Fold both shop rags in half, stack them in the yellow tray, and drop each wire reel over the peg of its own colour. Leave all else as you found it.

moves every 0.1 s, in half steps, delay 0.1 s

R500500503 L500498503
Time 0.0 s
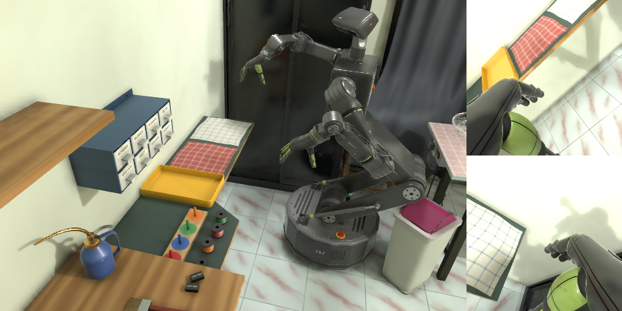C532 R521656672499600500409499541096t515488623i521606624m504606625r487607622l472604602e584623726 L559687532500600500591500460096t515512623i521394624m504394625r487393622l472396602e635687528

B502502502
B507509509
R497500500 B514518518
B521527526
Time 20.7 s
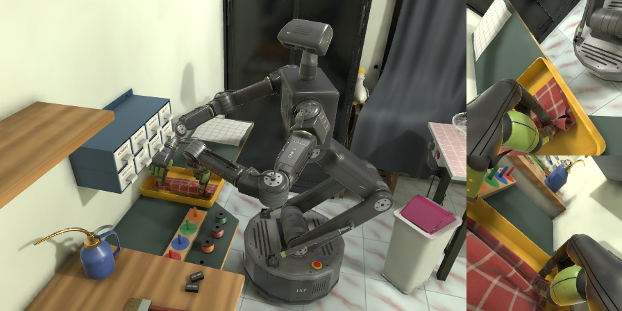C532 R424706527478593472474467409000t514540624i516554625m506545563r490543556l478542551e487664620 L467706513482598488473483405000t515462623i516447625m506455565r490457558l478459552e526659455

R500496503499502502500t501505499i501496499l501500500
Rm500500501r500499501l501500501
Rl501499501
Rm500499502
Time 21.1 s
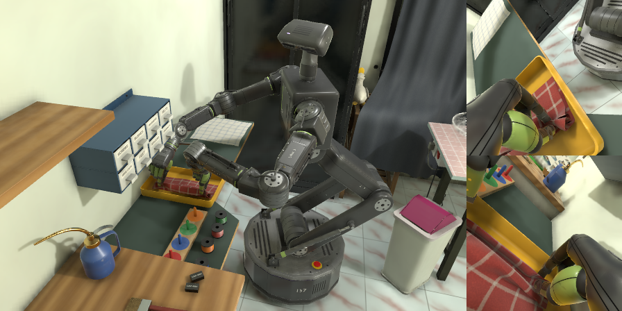C532 R424706527477593472474466410000t515540624i517555625m506545563r490543557l478542551e487664620 L467707513482598488473483405000t515462623i516447625m506455565r490457558l478459552e526659455

Rt501506498i500495498r500500501l500500501
Rl500500501
R503496502500498500500
hold
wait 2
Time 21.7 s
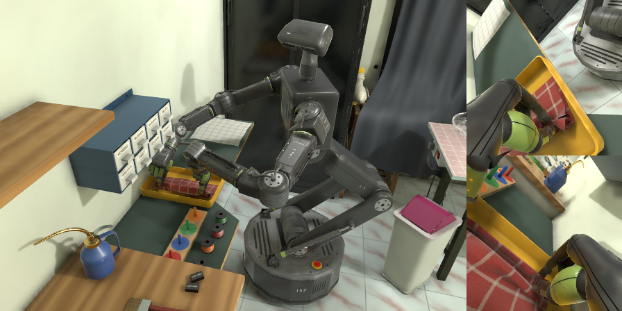C532 R424706527478593472474466409000t514540624i516555625m506544565r490543558l478541553e487664620 L467707513482598488473483405000t515462623i516447625m506455565r490457558l478459552e526659455

R501498498t501504499i501496499m500500501r500499501 L500496500t500497499i500502499m500501501r500501501l500500501
R501498496t501497500i500502500m500501503r500498503l501498502 L500496497t500502500i500496500m500500502r500501502l501502502
R500496490t501490500i499508500m500500504r500500504l500499503e500490483 L499498492t500508501i499490501m500501506r500503504l500501503
R498496486t500488500i498511500m500497505r500499504l500499506 L498498486t500510501i499488501m500500504r500501506l500501506
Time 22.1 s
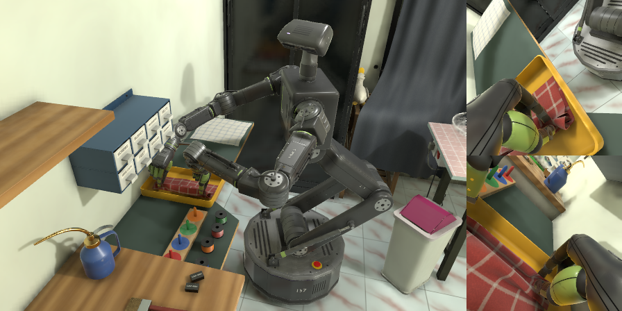C532 R424706526478593471474466409000t515539624i516556625m506545567r490541560l479540554e487664619 L466706513482598488473483405000t515463623i516445625m506456567r490459559l479460554e526659455

R496496482m500498505 L496496482m500500503
R497496480m500500505r500500502 L495496479i499496500m500500502r500499503l501501503
R497490483r500500502 L496490482m500500502r500500502
R498480489l501500501 L498482489m500500502
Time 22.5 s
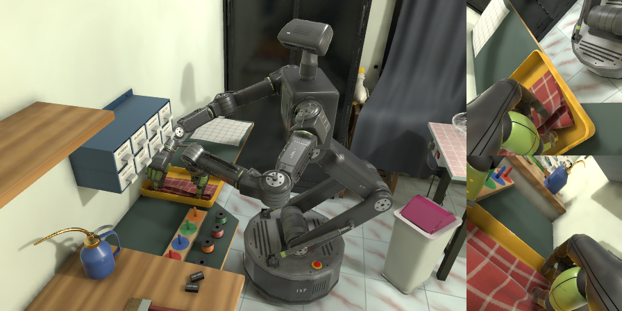C532 R423706521478593471474466409011t515528624i515566625m507543573r490541564l478539559e488662613 L465706508482598488473483405012t515472624i515434625m507456572r490459565l479461559e527658455

R502464501r500500502 L502466501m500500502
R507450517r500500502 L507452515
R515442543507502497500 L515442541503502500500
R525444565516502495500 L523444566507502497500
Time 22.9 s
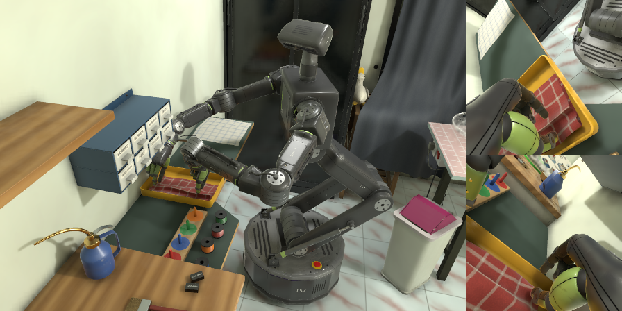C532 R423698523478593472474467409012t515528624i515566625m507543574r490541566l479539560e487659615 L466698509482598488473483405012t515472624i515434625m507456574r490460566l479461559e527656454

R532460582520502492500e484448583 L532460582508504496500
R537478591520504492500 L536476590510504497500
R538488597520504492500 L538484594511504495500e473506520
R538490597522502494500 L538488594511504495500
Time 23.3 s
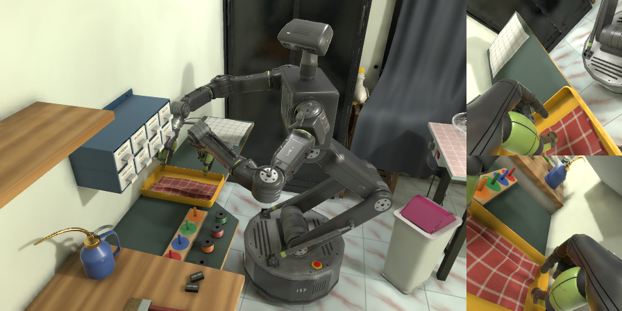C532 R430691541481597486470481407012t515528624i515566625m507543574r490541566l479539560e483649633 L472691528484599495470490405012t515472624i515434625m507456574r490460566l479461559e522657458

R537490596523502492500 L536488593510504497500
R535492595520502492500 L535490595511502498500
R533498598515502493500e519482576 L534494596508502499500
R532500602e526488583 L533498598506502499500
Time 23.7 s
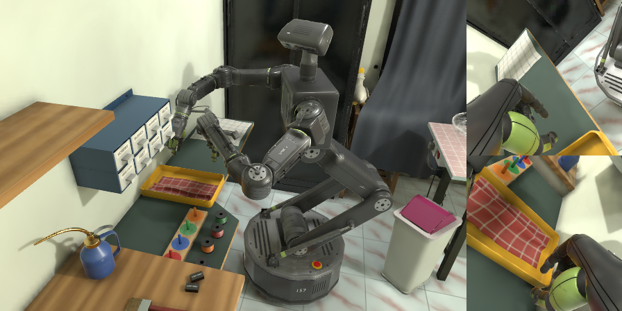C532 R438689562485599501467496406012t515528624i515566625m507543574r490541566l479539560e485643650 L479689549486599503468498405012t515472624i515434625m507456574r490460566l479461559e514659464

R532500602504500498500 L530498598
R529500603 L530500598
R529500603 L530500598
R530502601 L530500598
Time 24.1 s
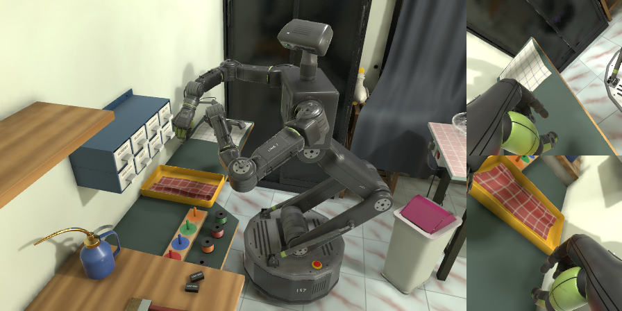C532 R444690585486599504467499406012t515528624i515566625m507543574r490541566l479539560e492642669 L486689570487599504467499406012t515472624i515434625m507456574r490460566l479461559e504662477

R529502600e560498578 L528500597
R529502600 L529502596
R527500599 L529502596
R530502598 L531500597e473494589
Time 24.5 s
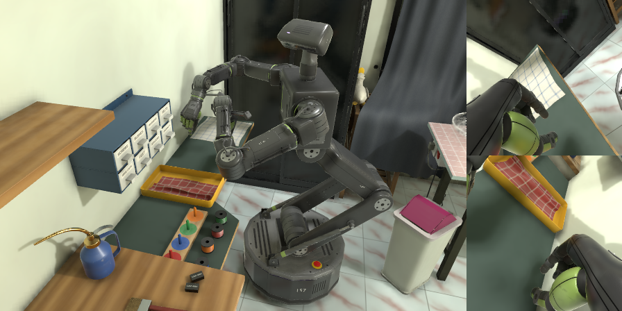C532 R450690607486599503467499406012t515528624i515566625m507543574r490541566l479539560e506642687 L492690592487599504467499406012t515472624i515434625m507456574r490460566l479461559e495663495

R530500598 L529500596
R528500597 L529500596
R528502597 L529500596
R528502597 L529500596e494482590
